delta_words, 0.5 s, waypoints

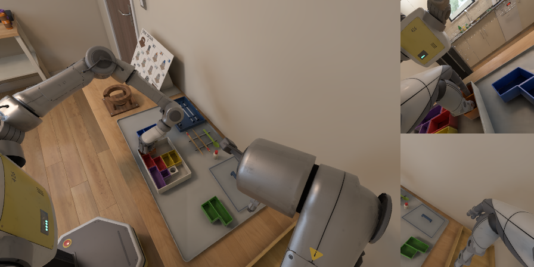R 184 414 190, 0 100 0, 84 0 54, 104, tips 9 -10 133, 25 112 135, 7 113 135, -11 113 131. L -205 763 534, -15 98 -11, 79 19 58, 5, tips 16 -35 134, 17 -66 135, 7 -47 79, -11 -44 70. Base. Camera 802, 4 76 65, 100 -6 0

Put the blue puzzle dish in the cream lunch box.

R right 0 L left 3 up 26 away 5 tipaway 1 open 1t500501500i500500500m500500501r500501501 B500500500
